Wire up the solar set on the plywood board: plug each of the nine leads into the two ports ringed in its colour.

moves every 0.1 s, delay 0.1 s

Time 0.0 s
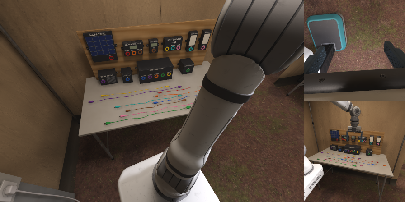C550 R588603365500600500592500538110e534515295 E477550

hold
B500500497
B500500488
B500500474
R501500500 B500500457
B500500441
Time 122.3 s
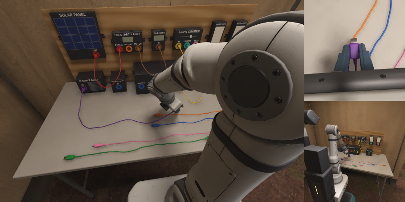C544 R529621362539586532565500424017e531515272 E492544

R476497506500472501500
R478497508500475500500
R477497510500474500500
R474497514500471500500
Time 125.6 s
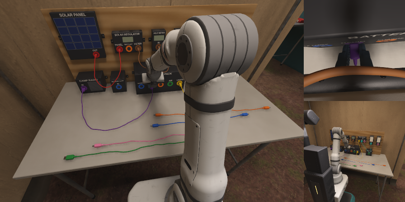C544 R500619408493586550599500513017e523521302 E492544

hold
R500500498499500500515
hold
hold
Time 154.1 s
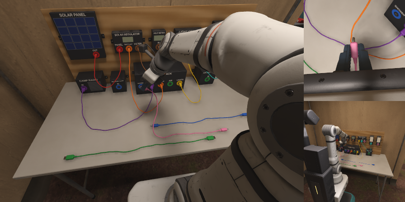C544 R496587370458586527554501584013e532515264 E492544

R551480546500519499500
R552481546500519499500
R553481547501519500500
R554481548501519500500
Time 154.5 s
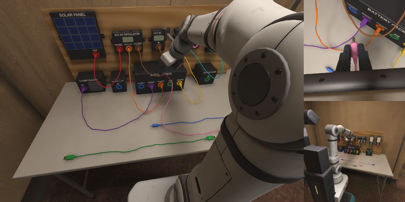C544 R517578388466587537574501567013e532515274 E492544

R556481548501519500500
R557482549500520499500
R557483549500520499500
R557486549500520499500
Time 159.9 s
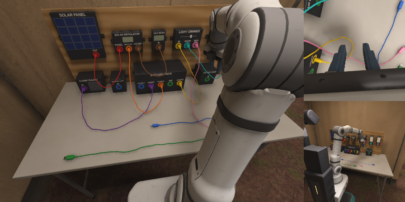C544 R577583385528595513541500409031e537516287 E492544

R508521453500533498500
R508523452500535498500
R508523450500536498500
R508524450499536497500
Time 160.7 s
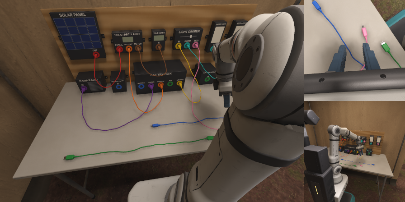C544 R584603346535591480450500413031e535515277 E492544

R503513485495510492500
hold
hold
hold
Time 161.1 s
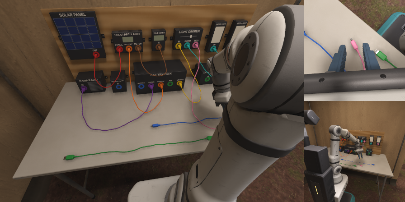C544 R585608341540586470439500421031e535515280 E492544

hold
R502512499500493500500
R504525498500486500500
R505533497500482501500
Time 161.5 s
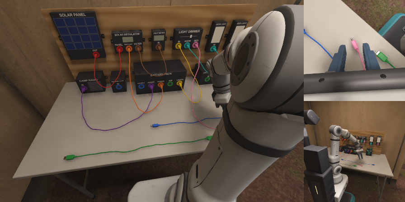C544 R586612341543586473447500415031e535515280 E492544

R505534498500480501500
R505535497500480500500
R504534497500481500500
R504528498500487500500
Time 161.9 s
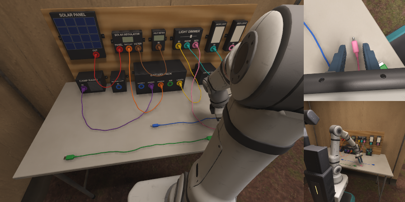C544 R588626340548587485471500404031e536515281 E492544

R503521499501493500500
R503517499
R503515499
R502510500
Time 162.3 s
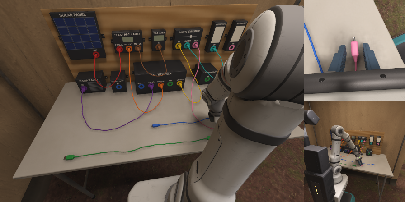C544 R589634339549587489477500403031e538516285 E492544

R501504500
hold
R501502500499500501469
hold
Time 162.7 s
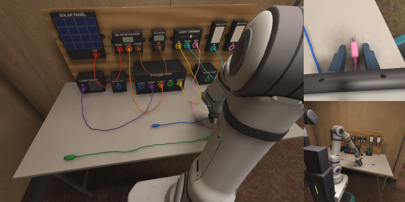C544 R589635339549587489477501403031e538516286 E492544

hold
hold
hold
hold
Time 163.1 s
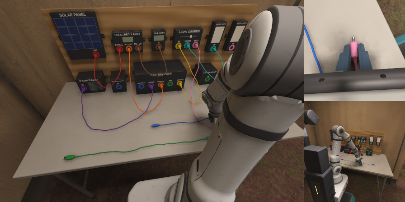C544 R589635340549587490478501403013e538516286 E492544

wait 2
R500488498499500500500
R502472499498498500500
R507455504497492500500
R514449509495485501500
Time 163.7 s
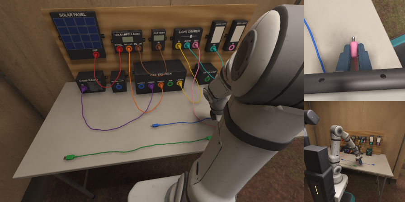C544 R590625340549587490482498402013e536515279 E492544

R521446517492477501500
R525447526490471500500
R527453537489467498500
R527460544489466497500
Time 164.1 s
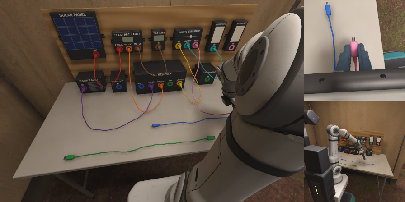C544 R600604350551586498519486403013e534515274 E492544

R526466550489466496500
R524469553490467495500
R521475548492471494500
R518480542494475494500
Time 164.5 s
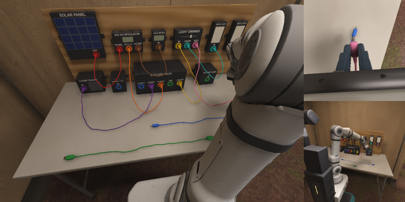C544 R609591369555583509557471423013e539516284 E492544

R517482541495477494500
R518482545495475494500
R520482555494472492500
R521482562495469491500
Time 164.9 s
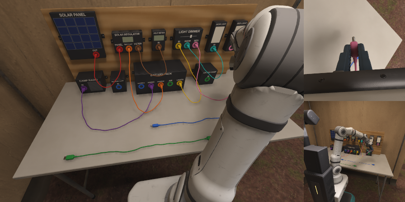C544 R617584388556580522577460450013e544518293 E492544

R520485569496468490500
R520488572497468489500
R518494574498469489500
R515499573500471490500
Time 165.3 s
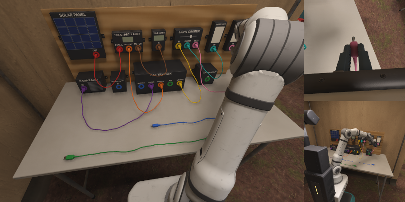C544 R625579416553574542583446488013e552525309 E492544

R512503565501475492500
R508504553501481494500
R505503531501489496500
R501501512
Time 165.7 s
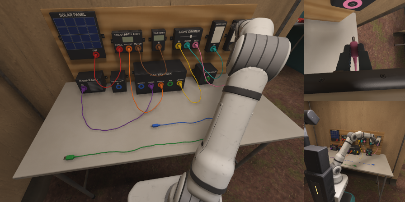C544 R629581437546569556578439510013e559535322 E492544

hold
hold
hold
hold
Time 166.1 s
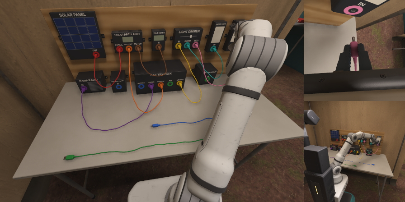C544 R629580438546568556578438510013e559534322 E492544

hold
hold
R500500499
hold
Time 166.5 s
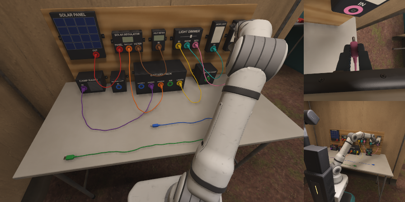C544 R629580438546568556578438510013e559534322 E492544

hold
hold
hold
R500499510
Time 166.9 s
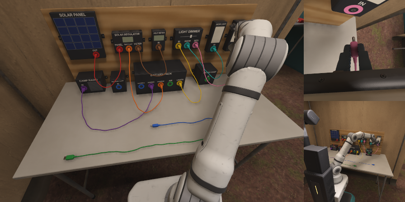C544 R629580438546568556578438510013e559534322 E492544

R499498521
R499499527
R498499524
R498498519
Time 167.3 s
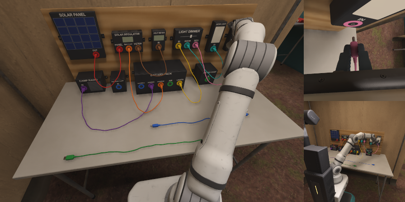C544 R629580446546569556578439510013e561541330 E492544

R498499516
R498500514
R498500512
R499500513
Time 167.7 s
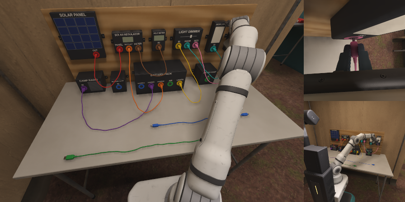C544 R628580452546569555578439511013e562545335 E492544

R499500516
R499500515
R499500512
hold
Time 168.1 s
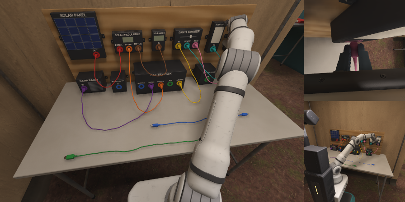C544 R628580453547570554579439511013e562548338 E492544

hold
R500500505
R500500499
R501500498
hold
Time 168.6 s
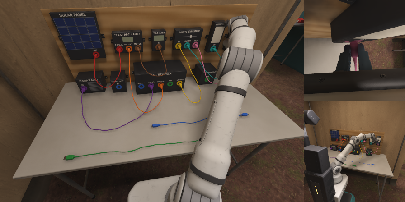C544 R628580452547568556578438510013e562545335 E492544

R500500498
hold
hold
R500500498500500500515
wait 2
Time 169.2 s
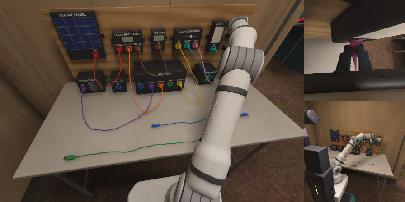C544 R628580452546568557578438510017e562545334 E492544

hold
hold
hold
R498496493
R494489483
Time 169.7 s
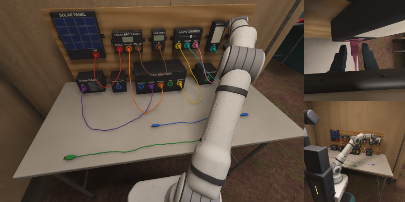C544 R627580451546568557578438510028e561544333 E492544

R492484469500505502505
R492486458499512505500
R495492450499519509500
R496496445500525512500
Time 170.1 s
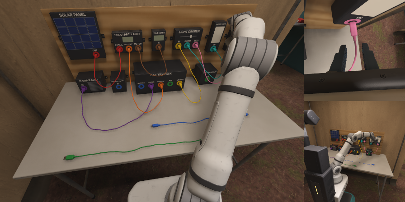C544 R624574433550572548584445495033e556534322 E492544

R498501442502529513500
R498507441503531513500
R498515441504531513500
R498523441505531513500
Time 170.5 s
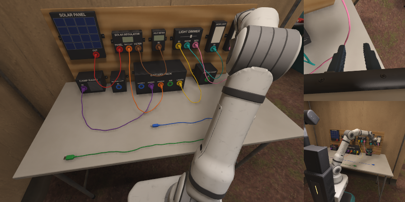C544 R623577413553579532583460462033e552526310 E492544

R497531441506531512500
R497537442507531511500
R497542444509530510500
R498545446509529509500
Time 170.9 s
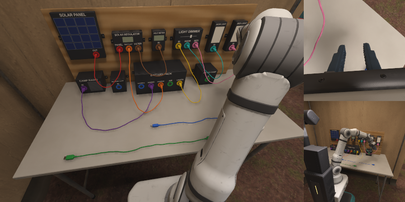C544 R622592389550584519564478427033e549521299 E492544

R497547448510528507500
R497549450510527506500
R497546455509524505500
R498539463508520504500
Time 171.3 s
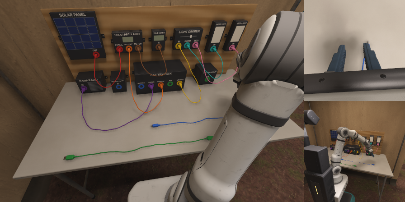C544 R621611370549586513534494406033e547519292 E492544

R498527475506514502500
R499513488503507501500
hold
R500499500
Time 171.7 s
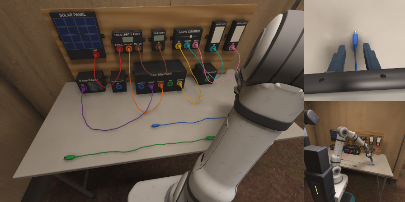C544 R621618363549587512522500403033e547518291 E492544

hold
R501502500500501500497
R507512501500503500500
R512522503500506500500
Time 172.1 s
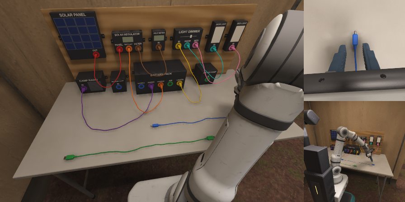C544 R622619363549587511521501402030e548519292 E492544

R514527503499506500500
R512526502500505500500
R509521501500503500500
R506516501500502500500
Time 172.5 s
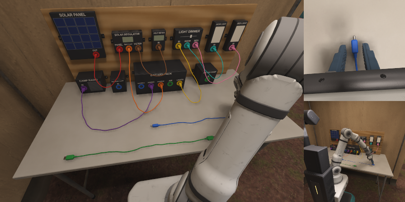C544 R626630364549587507514500401030e554522300 E492544

R503514501
R502513500
R501508500
hold
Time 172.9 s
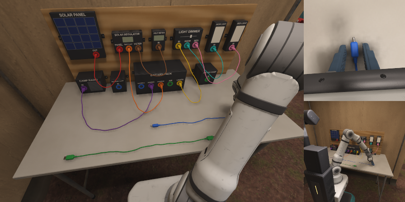C544 R628634364549587506513500401030e557524303 E492544

hold
R500501500500500500470
hold
hold
hold
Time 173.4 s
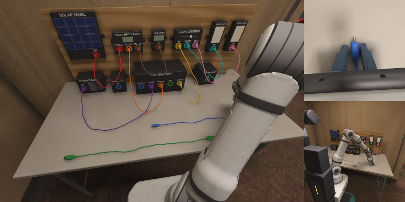C544 R627634364549587507513501401014e556524303 E492544

hold
hold
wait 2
R501487498
R500472494
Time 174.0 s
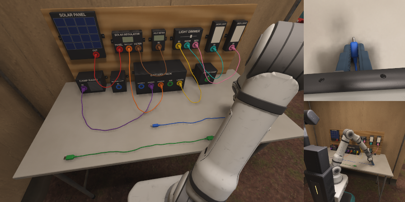C544 R627633364549587506513500401013e556523302 E492544

R499460483500499500500
R495460471500497500500
R482463462500492500500
R466469462500487500500
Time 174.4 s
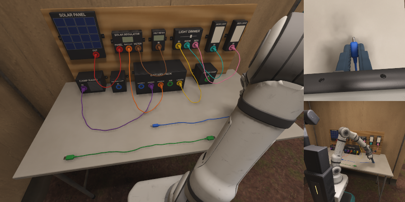C544 R624618354549587509518500402013e546517287 E492544

R448477472500482500500
R437485485500478500500
R429491494499476500500
R427493498499476501500
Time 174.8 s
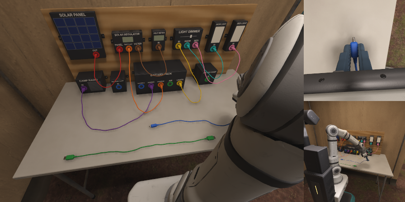C544 R601610346546586523545500411013e529515265 E492544

R426495502500476501500
R427496503500476501500
R431497504500477501500
R435498505499478501500
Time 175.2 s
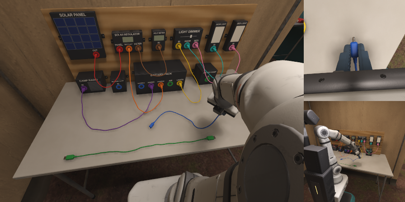C544 R572608347536586536571499429013e524517247 E492544

R437499506500479501500
R437499506500479501500
R433499508500478501500
R429500512499477501500
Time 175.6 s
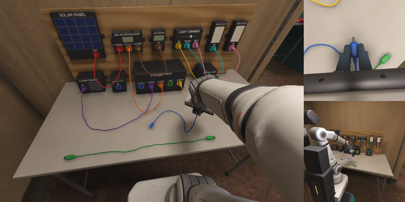C544 R547608349525586544588499453013e532519238 E492544

R427502516499477501500
R427503519500477501500
R428505523500478501500
R430506528500478501500
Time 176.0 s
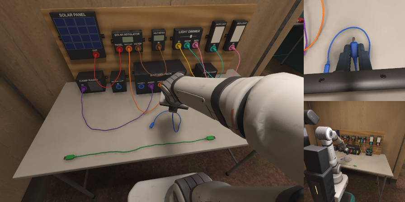C544 R519609356510586549598499482013e539517248 E492544

R434510535500480501500
R439513541500482501500
R448516549500486501500
R457518555500489501500
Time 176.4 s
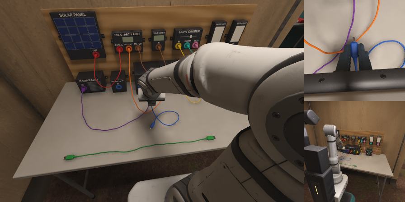C544 R495613372498587550600499506013e531515271 E492544

R469518553500492501500
R480516546
R490510528
hold
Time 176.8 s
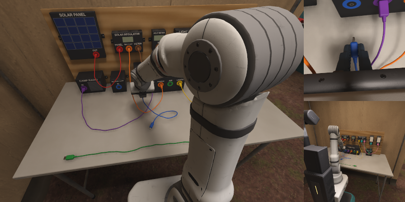C544 R486619389494587549599500513013e522517289 E492544

R499500502501499500500
hold
hold
hold
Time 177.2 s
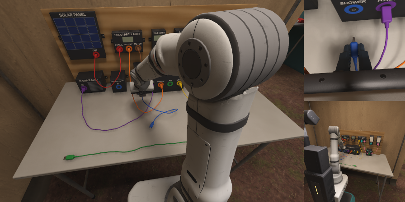C544 R486619390493587550599500514013e522517290 E492544

R499501511
R499502522
R498503528
R498501525
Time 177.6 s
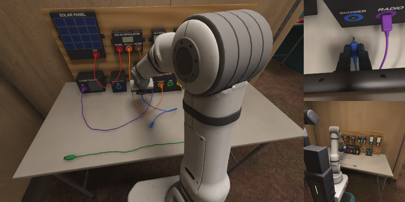C544 R485620397493587549599500514013e520519296 E492544

R498500521
R498500518
R498500514
R498499513
